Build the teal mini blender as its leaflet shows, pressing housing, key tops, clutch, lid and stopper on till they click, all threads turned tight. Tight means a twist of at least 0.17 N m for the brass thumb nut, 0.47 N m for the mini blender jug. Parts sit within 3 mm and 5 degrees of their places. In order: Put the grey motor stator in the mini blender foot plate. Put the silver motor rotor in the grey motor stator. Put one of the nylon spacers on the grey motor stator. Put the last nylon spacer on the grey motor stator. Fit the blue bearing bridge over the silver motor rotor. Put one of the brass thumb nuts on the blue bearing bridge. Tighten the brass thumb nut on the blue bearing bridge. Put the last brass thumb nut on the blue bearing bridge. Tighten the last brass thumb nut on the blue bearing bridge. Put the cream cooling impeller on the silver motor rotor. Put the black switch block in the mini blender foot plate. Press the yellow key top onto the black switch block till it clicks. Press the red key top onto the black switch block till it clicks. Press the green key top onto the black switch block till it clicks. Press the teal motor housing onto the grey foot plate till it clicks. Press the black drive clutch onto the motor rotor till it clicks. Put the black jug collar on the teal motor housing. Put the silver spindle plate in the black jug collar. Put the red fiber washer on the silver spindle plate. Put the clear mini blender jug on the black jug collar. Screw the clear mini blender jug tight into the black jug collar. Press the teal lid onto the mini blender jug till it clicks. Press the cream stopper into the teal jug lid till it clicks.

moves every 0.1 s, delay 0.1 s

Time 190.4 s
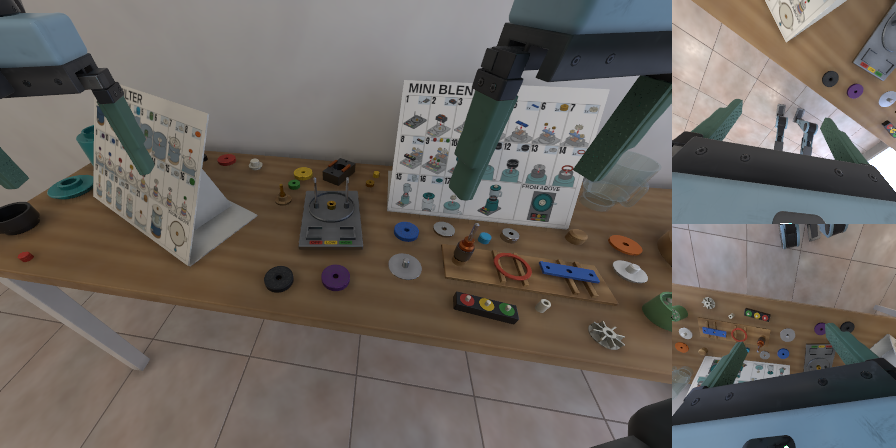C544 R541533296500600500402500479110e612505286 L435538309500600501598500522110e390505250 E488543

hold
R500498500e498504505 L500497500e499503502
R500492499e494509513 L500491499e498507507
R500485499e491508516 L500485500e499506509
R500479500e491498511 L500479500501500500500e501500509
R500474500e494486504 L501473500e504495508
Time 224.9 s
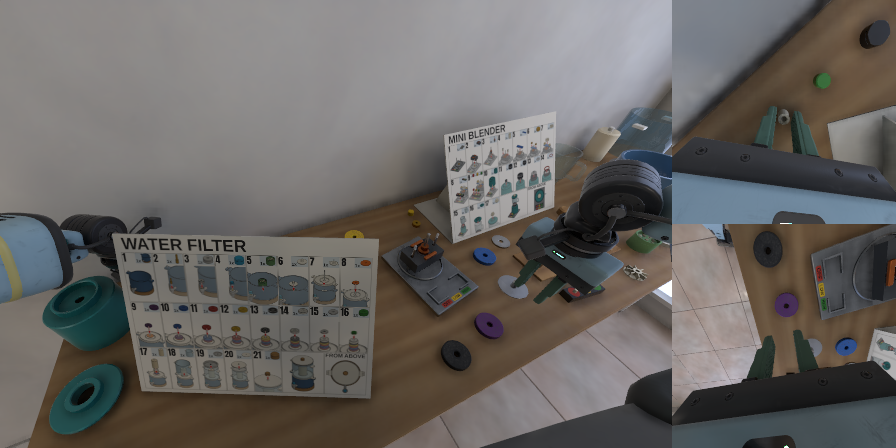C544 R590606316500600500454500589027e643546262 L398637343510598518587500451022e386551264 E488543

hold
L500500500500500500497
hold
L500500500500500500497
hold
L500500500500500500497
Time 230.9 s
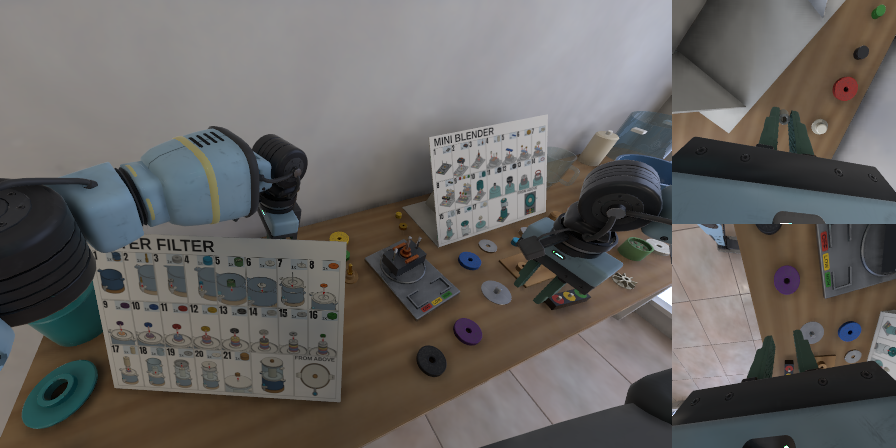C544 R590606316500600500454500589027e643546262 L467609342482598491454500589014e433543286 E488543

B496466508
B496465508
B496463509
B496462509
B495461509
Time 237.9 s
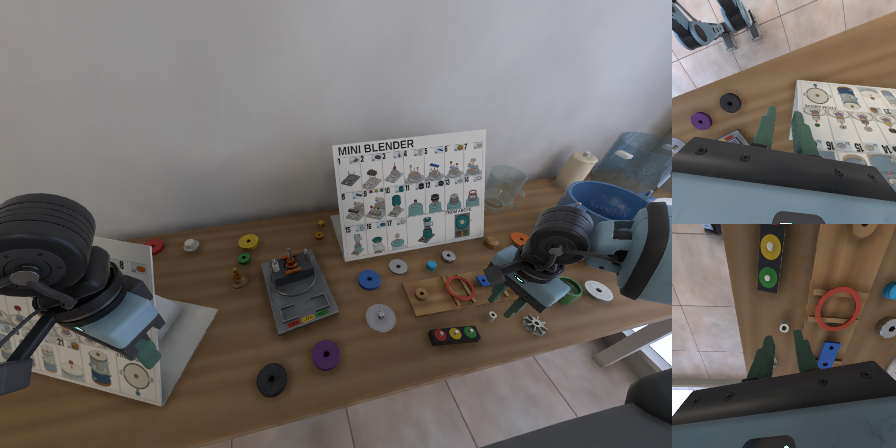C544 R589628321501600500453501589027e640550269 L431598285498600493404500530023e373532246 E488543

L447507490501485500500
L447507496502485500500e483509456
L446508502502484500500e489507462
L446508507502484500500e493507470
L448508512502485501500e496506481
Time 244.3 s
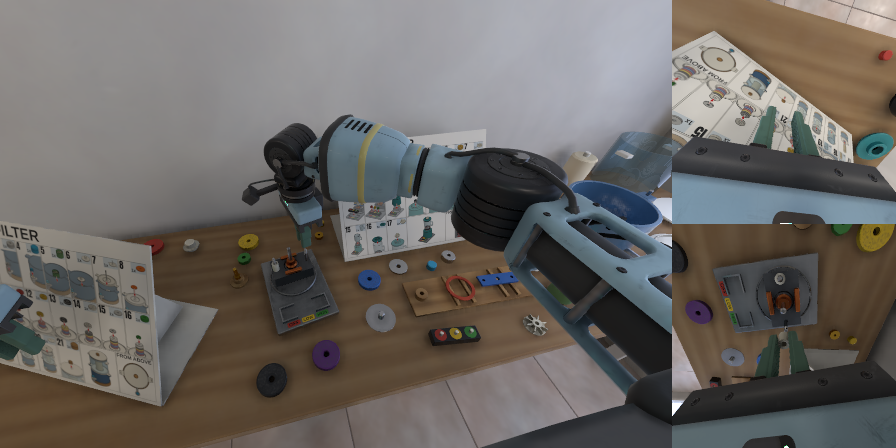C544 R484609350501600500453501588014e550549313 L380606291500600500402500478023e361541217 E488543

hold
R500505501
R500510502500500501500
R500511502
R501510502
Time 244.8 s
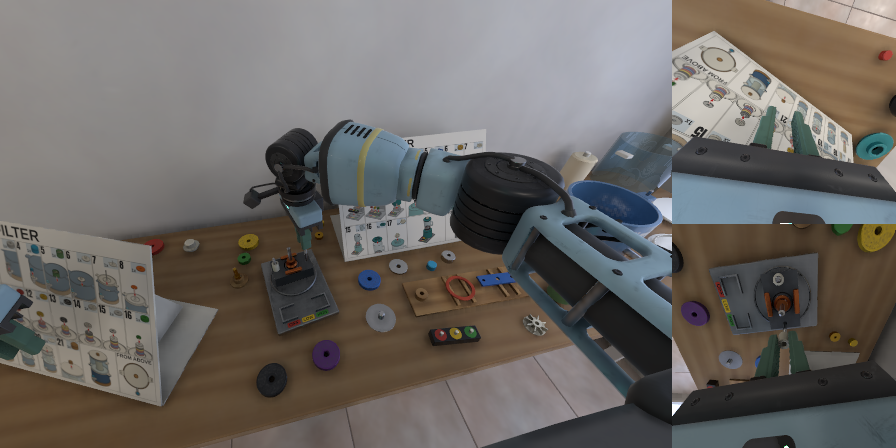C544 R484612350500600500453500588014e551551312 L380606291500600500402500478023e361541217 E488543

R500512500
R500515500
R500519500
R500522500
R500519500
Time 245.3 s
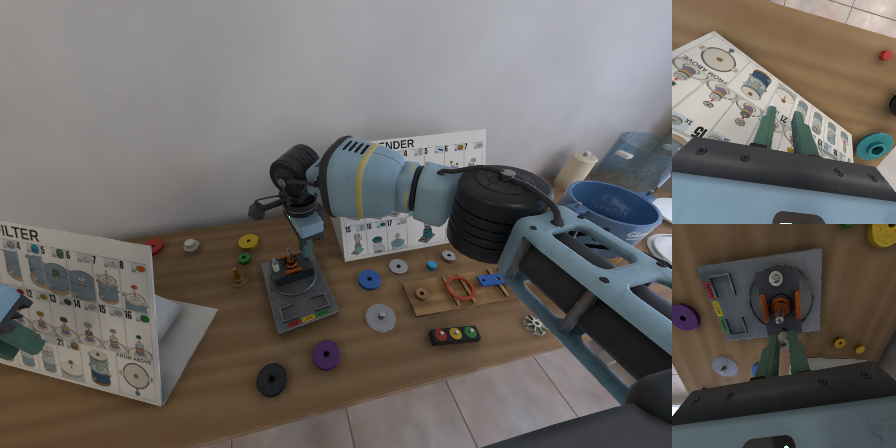C544 R484620351500600500453500588014e550554312 L380606291500600500402500478023e361541217 E488543

R500512500
R500505500
hold
hold
R500502500500500500509
hold
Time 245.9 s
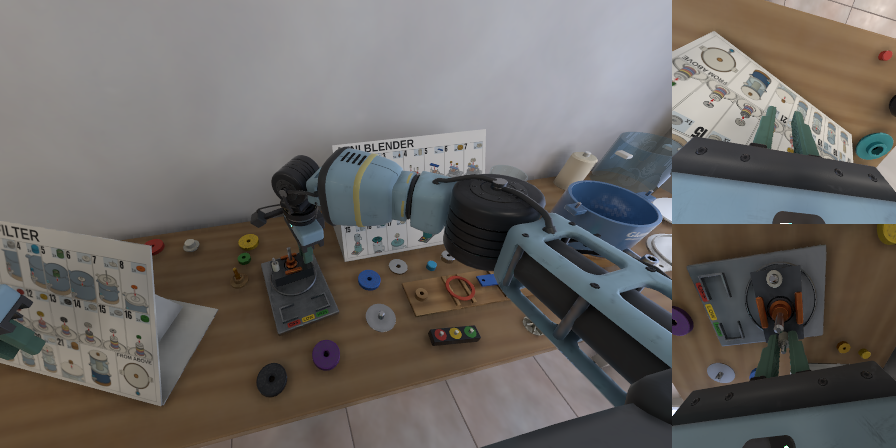C544 R484624351500600500453500588014e549557312 L380606291500600500402500478023e361541217 E488543

hold
hold
R500499500
R500492500
R500482500
R500471500
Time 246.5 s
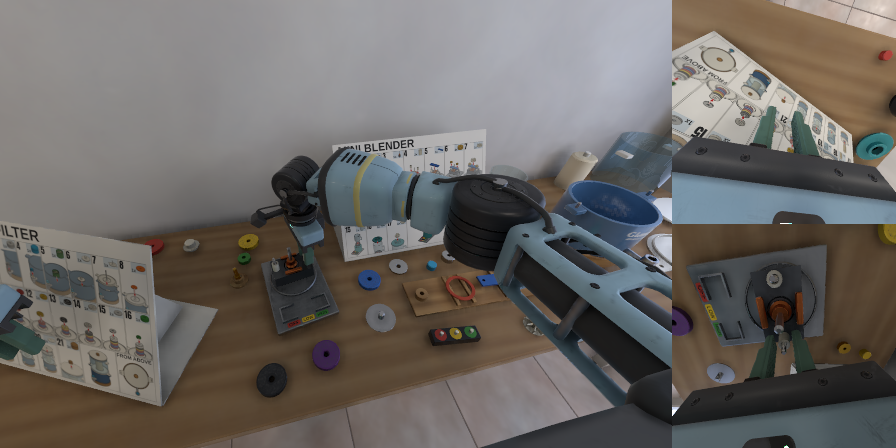C544 R484622350500600500453500588023e550555312 L380606291500600500402500478023e361541217 E488543

R503465500500501500518
R514472499
R528483498499502500500
R542494498499504500500e543493504
R551500498500505500500
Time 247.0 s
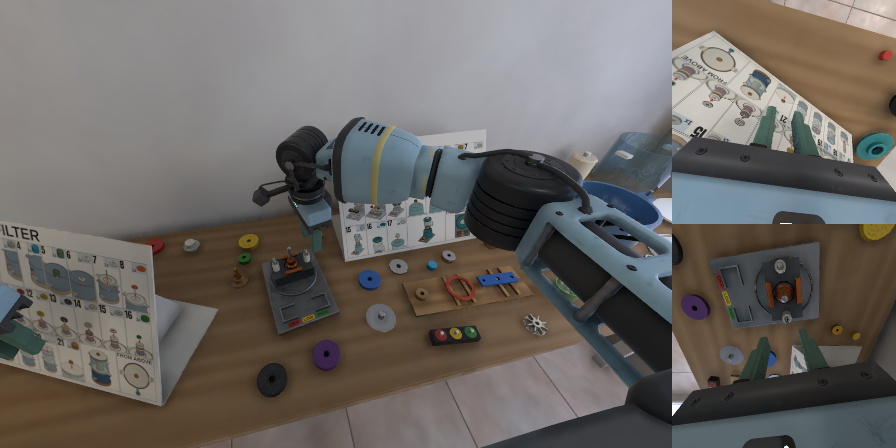C544 R490609350500600500454500589041e558549314 L380606291500600500402500478023e361541217 E488543

R556505497500505500500
R556507497499504499500
R556508497499504499500
R555509497500505500500
R555509497500505500500
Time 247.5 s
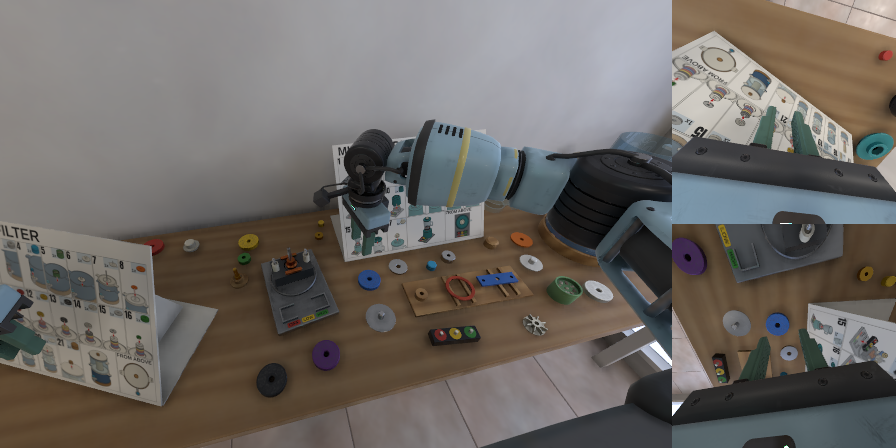C544 R519611349501600500462500592041e585549312 L380606291500600500402500478023e361541217 E488543

R555509498500505500500
R555510498500505500500
R554511497499504500500e540500478
R554511497499504500500e536499478
R554511498500505499500e534499476
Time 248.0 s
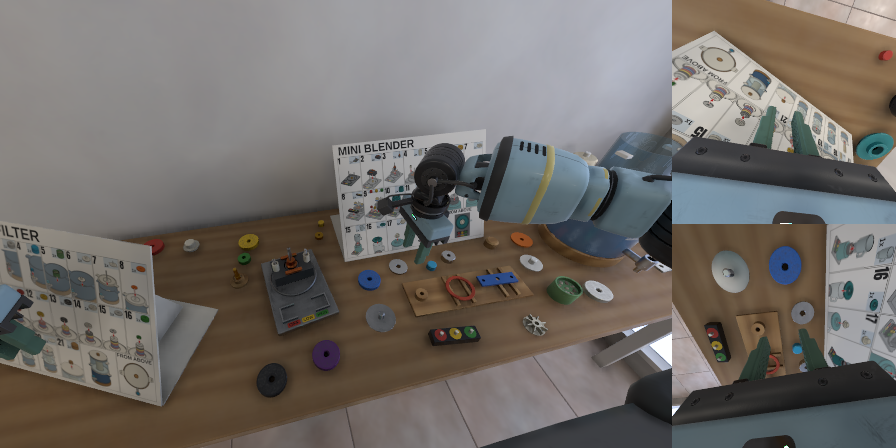C544 R549617347500600500470500596041e609551302 L380606291500600500402500478023e361541217 E488543

R555512497500505499500
R555511497500504500500
R555512497500504500500
R554512498500505500500
R553512498500505500500
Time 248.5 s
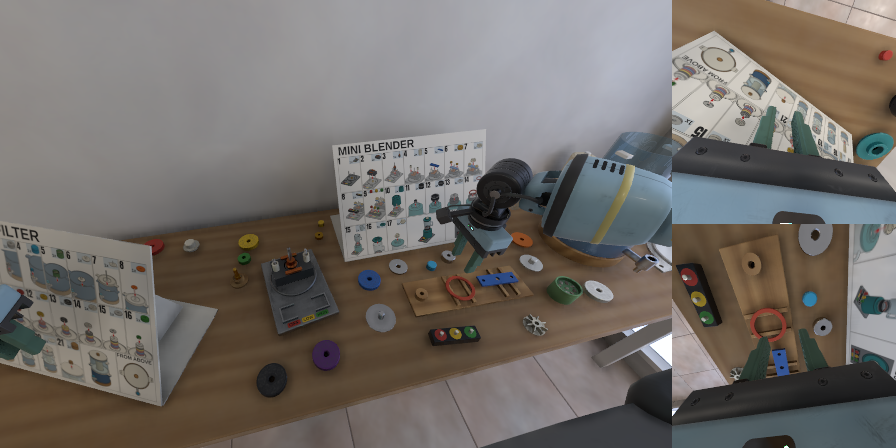C544 R578623345500600500478500598041e626551288 L380606291500600500402500478023e361541217 E488543

R549511498500504500500
R538509498500503499500
R525506499500502499500
R512503499500501500500
hold
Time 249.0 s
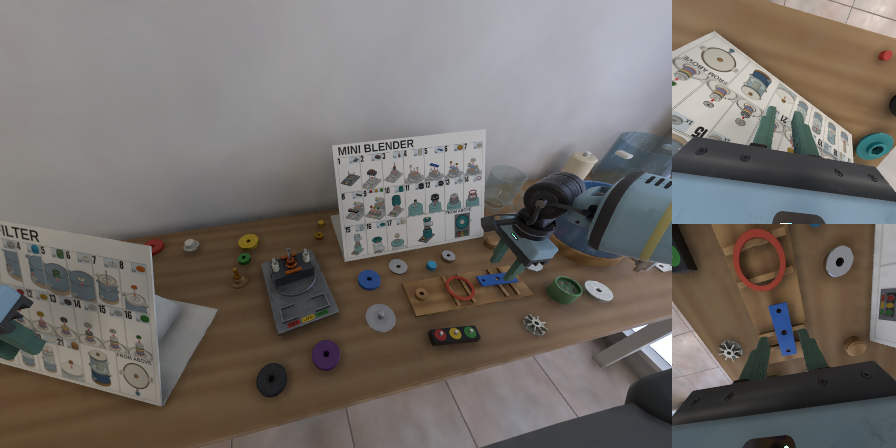C544 R600628344501600500485500599041e634552279 L380606291500600500402500478023e361541217 E488543

hold
hold
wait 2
R499500501
hold
hold
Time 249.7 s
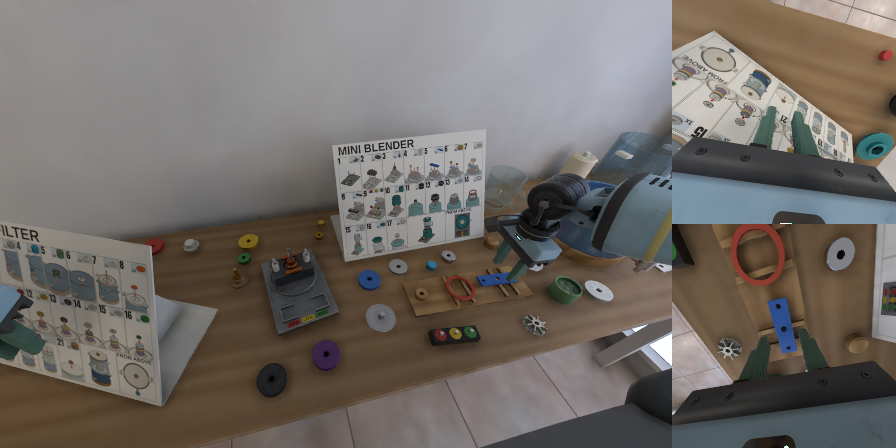C544 R601628344501600500485500599041e634552279 L380606291500600500402500478023e361541217 E488543

hold
R500511499
R500522499500501500500
R500524499e496504505
R500517500
R500509500
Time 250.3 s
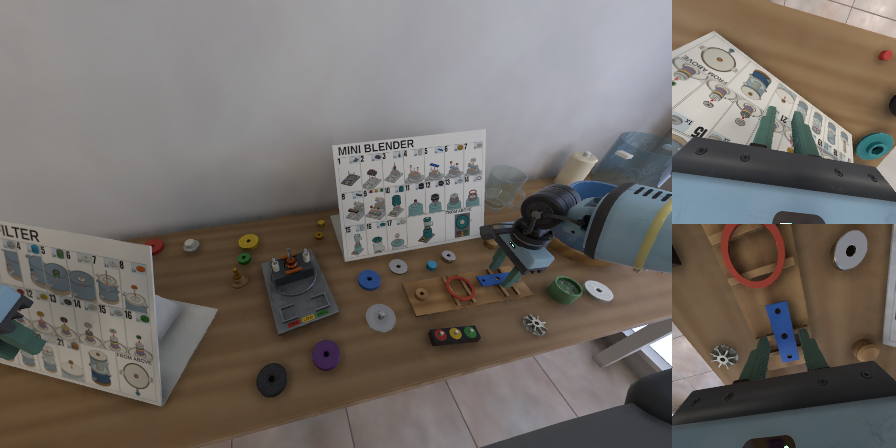C544 R601636344501600499486501599041e633554280 L380606291500600500402500478023e361541217 E488543

hold
hold
hold
R500500500500500500496
hold
hold
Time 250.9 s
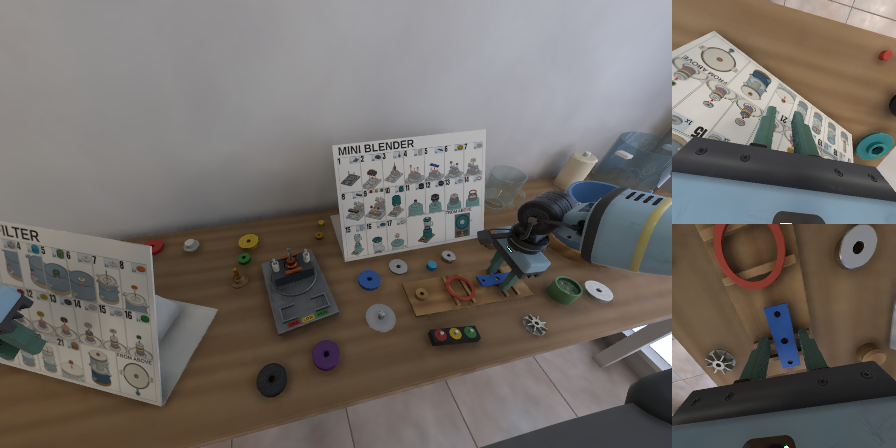C544 R601637344500600500486500599037e632554280 L380606291500600500402500478023e361541217 E488543

R500500500500500500496
hold
R500500500500500500496
hold
R500500500500500500496
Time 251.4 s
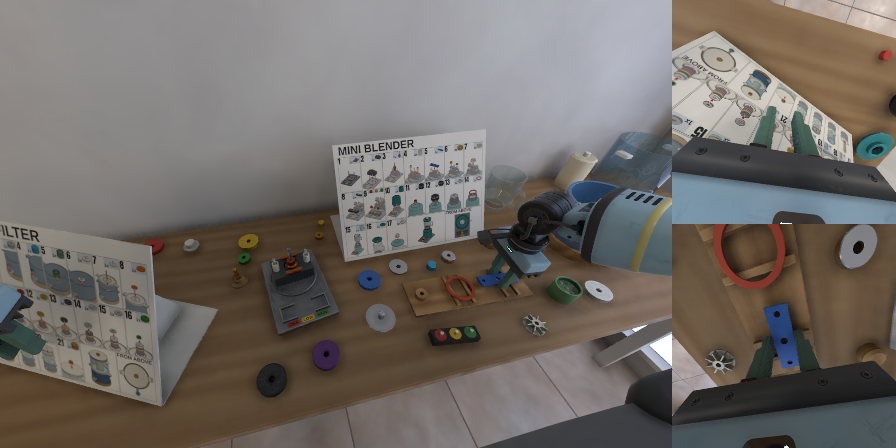C544 R601638344500600500486500599029e632554280 L380606291500600500402500478023e361541217 E488543

hold
R500500500500500500496
R500495500
R500488500
R498478500
R496469500
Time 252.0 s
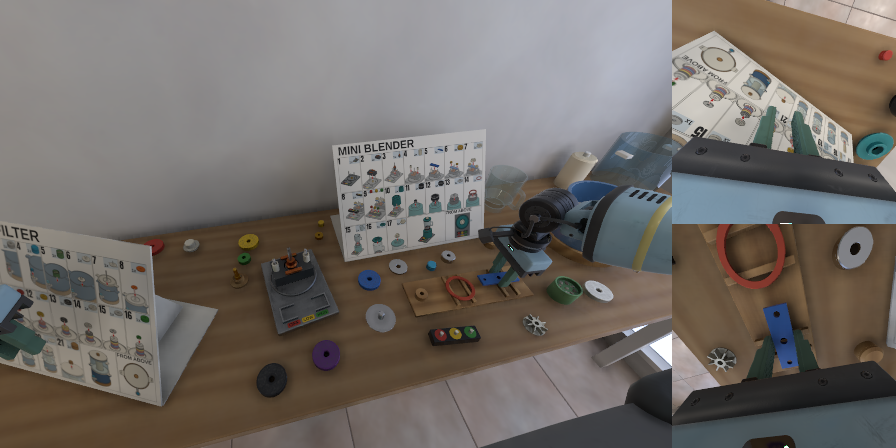C544 R601634344501600500486500599028e633553279 L380606291500600500402500478023e361541217 E488543

R486467500500499500500
R470472501500498500500
R456477501500497499500
R450480501500497500500
R448484501499497500500e479495525
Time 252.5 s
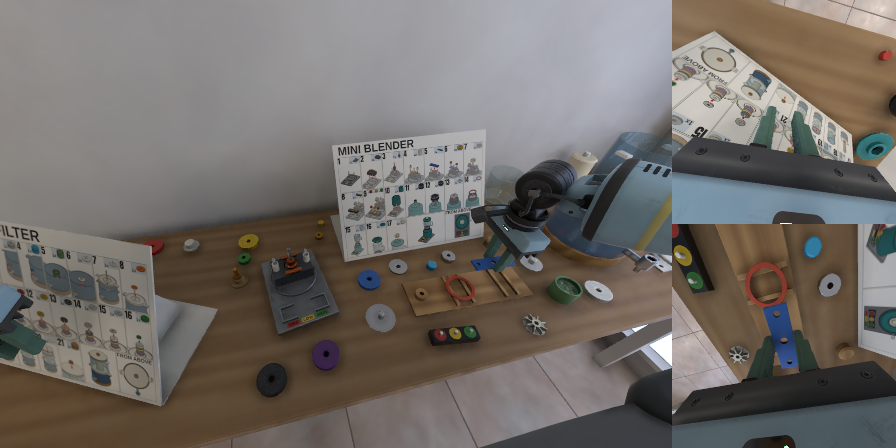C544 R587619344501600500483500599028e630550284 L380606291500600500402500478023e361541217 E488543

R447485501499497500500
R447486501500497500500
R447486501500497500500
R447488501500497500500
R447489501500497501500
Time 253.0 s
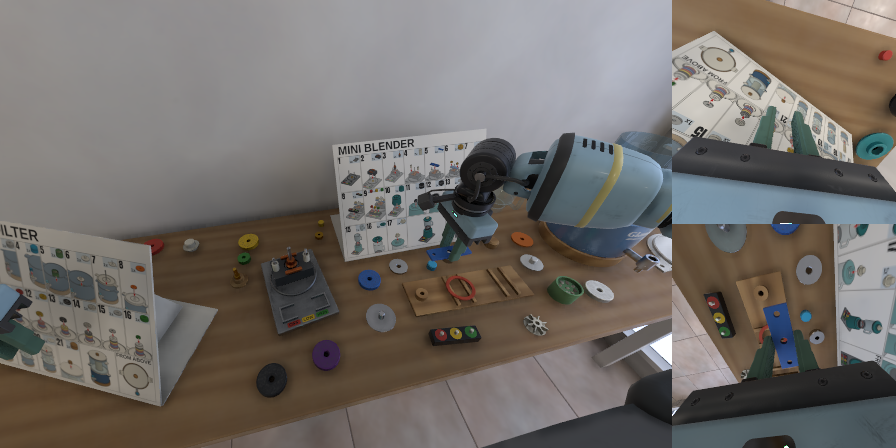C544 R561612345501600500478500598028e618548295 L380605291500600500402500478023e361540217 E488543

R446489502500497501500e465495522
R446490501500497500500e460494522
R446490501500497500500e457495521
R446491501500497500500
R447491501500497500500
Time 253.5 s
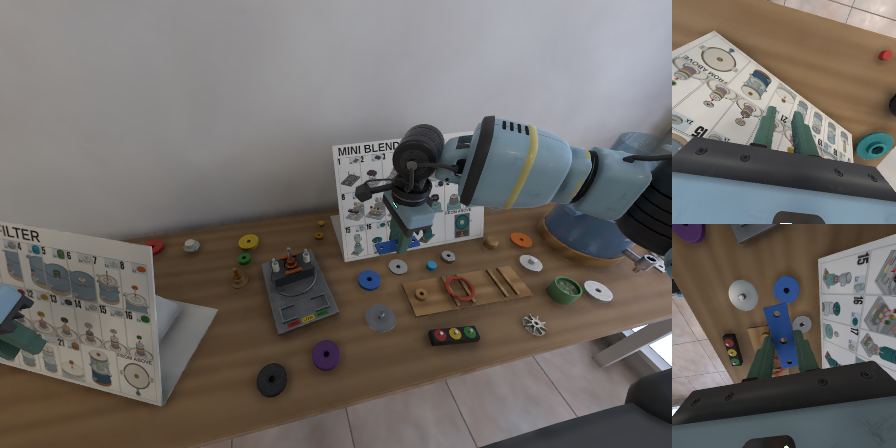C544 R529606346501600499472501596028e593546309 L380606291500600500402500478023e361541217 E488543

R447492501500497501500
R446493501500497501500
R445494501500497500500
R446495501501497500500
R446497501501497500500
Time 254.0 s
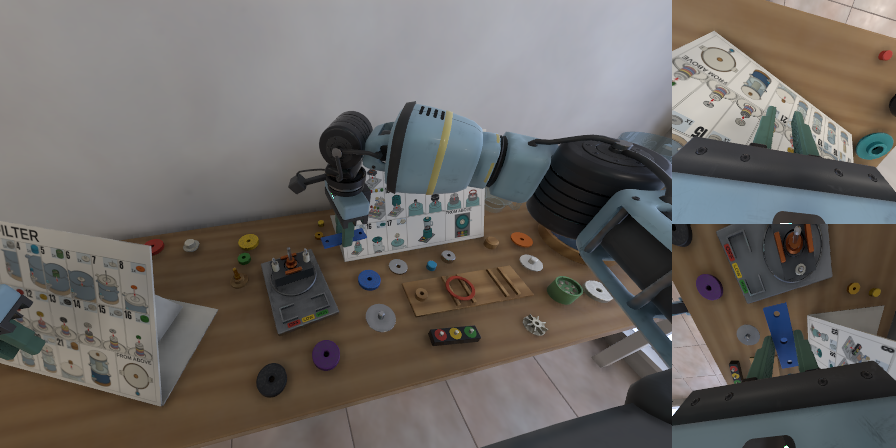C544 R503603346501600499468501595028e572545314 L380606291500600500402500478023e361541217 E488543

R449499501501497501500
R454502501500498501500
R465507501500498500500
R479511500
R491510500
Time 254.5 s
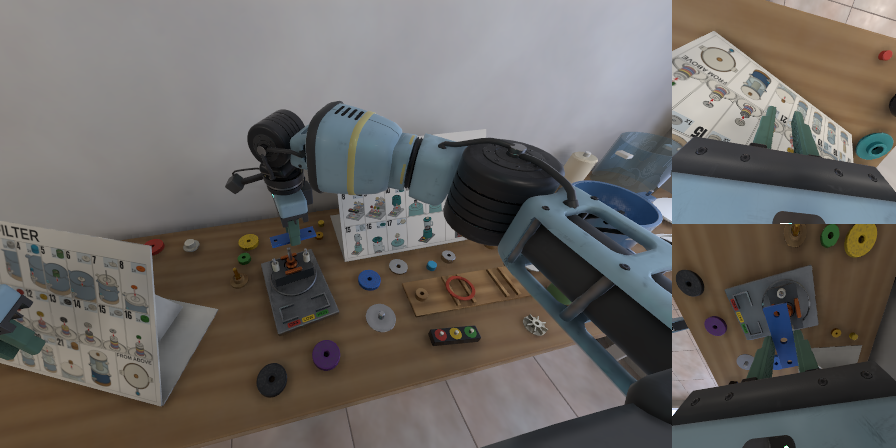C544 R478603347501600499463501593028e546546312 L380606291500600500402500478023e361541217 E488543

R498505501
hold
hold
hold
R500504500
R500509501
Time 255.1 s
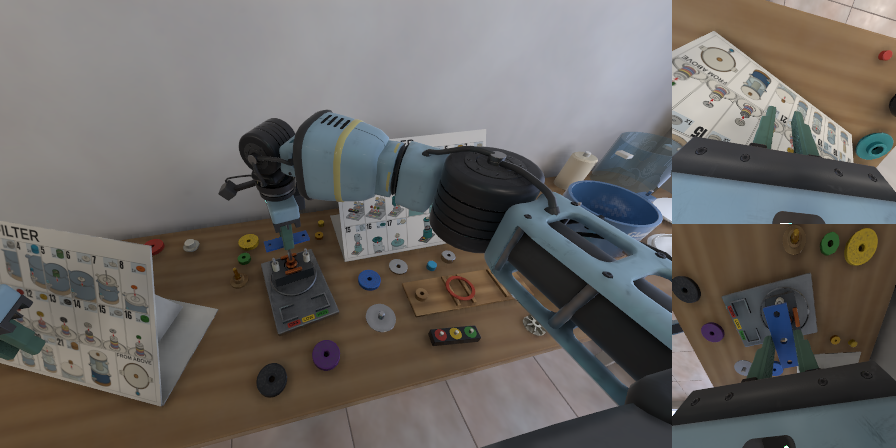C544 R476606347501600499463501593028e543547311 L380606291500600500402500478023e361541217 E488543

R500511501500499500500
R500510501
R500511500
R500512500
R500511500
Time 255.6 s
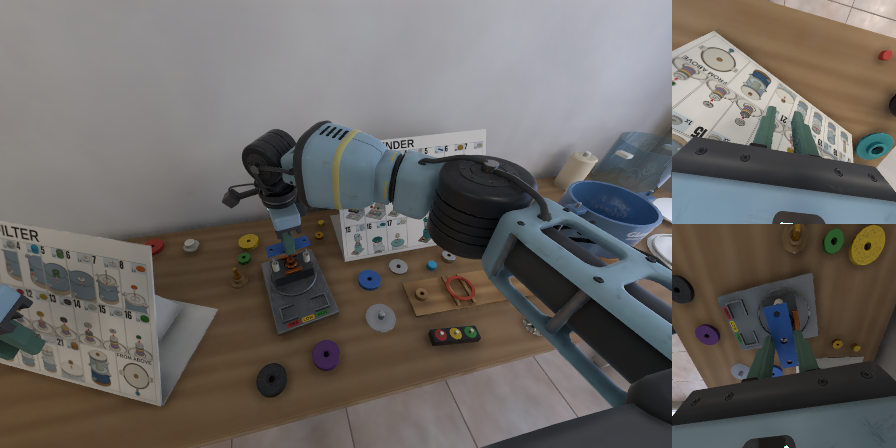C544 R476611347501600499462501593028e542550310 L380606291500600500402500478023e361541217 E488543

R500510500
R500512500
R500515500
R500514500
R500510500
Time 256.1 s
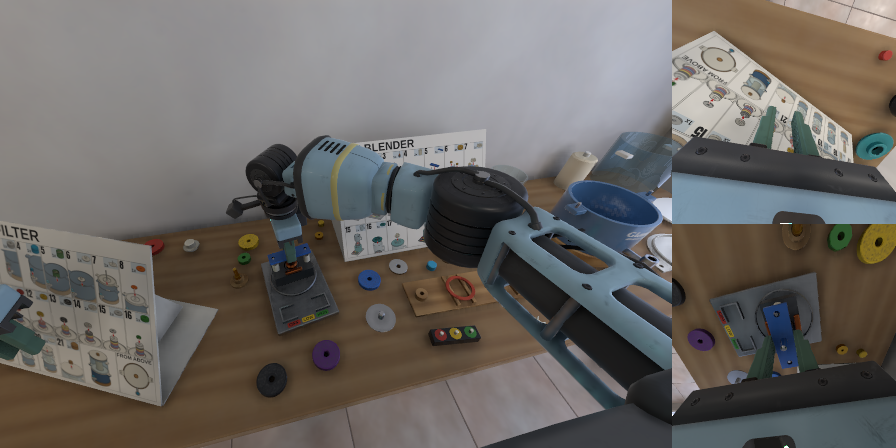C544 R476619347501600499462501593028e541554310 L380606291500600500402500478023e361541217 E488543

R500505500
hold
hold
R501501500500500500510
hold
